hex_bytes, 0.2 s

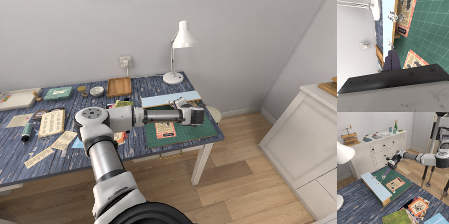R 43 519 579, -30 50 81, 41 84 -37, 0. Camera 1375, 0 70 72, 100 0 0

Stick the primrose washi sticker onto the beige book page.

71882E74A68E6735FFFFF
